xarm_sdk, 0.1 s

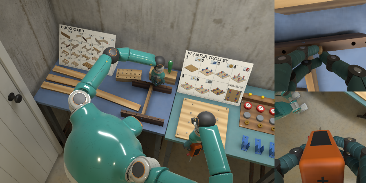R 267 -301 369, -2 0 -100, 89 -46 -2, 35, tips 0 -25 144, 12 27 146, -12 28 146. L 573 212 90, 6 6 -100, 35 -94 -3, 0, tips 0 7 145, 12 -10 146, -12 -4 145. Base. Camera -256 -487 1483, 40 43 -81, 73 -69 -1
right.set_servo_cartesian([267.2, -300.5, 369.4, -179.0, 0.8, 62.6])
right.set_gripper_position(236)
right.move_thumb(0.0, -24.7, 143.9)
right.move_index(11.5, 27.3, 146.2)
right.move_middle(-11.5, 27.6, 146.0)
left.set_servo_cartesian([573.1, 211.6, 90.0, -178.2, -4.5, 20.3])
left.set_gripper_position(0)
left.move_thumb(0.0, 7.2, 144.7)
left.move_index(11.5, -9.8, 146.4)
left.move_middle(-11.5, -3.6, 144.8)
base.move(0.0, 0.0, 0.0)

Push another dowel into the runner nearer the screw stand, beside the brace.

right.set_servo_cartesian([267.3, -300.5, 370.2, -179.0, 0.8, 62.6])
right.set_gripper_position(136)
right.move_thumb(0.0, 9.4, 126.9)
right.move_index(11.5, -3.2, 134.2)
right.move_middle(-11.5, -4.2, 134.0)
left.set_servo_cartesian([573.1, 211.6, 88.1, -178.2, -4.4, 20.3])
left.move_thumb(0.0, 3.6, 142.8)
left.move_index(11.5, -2.8, 143.4)
left.move_middle(-11.5, -3.2, 144.3)
base.move(0.1, -0.1, 0.0)
